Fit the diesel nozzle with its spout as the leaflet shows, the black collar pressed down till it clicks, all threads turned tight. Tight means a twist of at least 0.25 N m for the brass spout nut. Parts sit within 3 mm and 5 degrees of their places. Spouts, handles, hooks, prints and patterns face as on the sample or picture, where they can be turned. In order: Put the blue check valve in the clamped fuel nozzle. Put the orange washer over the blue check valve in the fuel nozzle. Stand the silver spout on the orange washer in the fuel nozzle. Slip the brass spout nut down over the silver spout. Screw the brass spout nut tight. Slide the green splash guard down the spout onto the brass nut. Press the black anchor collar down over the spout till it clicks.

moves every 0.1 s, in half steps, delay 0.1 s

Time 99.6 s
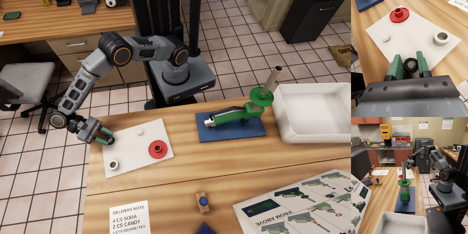C561 R421679319583547471467500406030e438616382

hold
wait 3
R501486498
R503468500
R517442501
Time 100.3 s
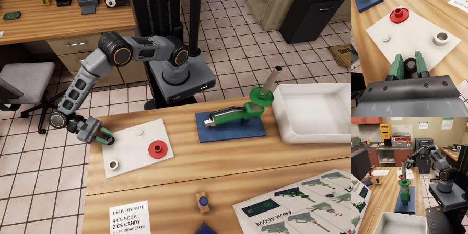C561 R421678319583547471467500406029e438616382

R537426505
R563426508
R582436511500498500500
R593440513
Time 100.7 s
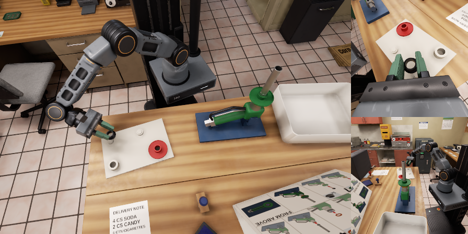C561 R428664320583547470467500406029e445605386

R595442511
R595442511
R596442512
R596442512
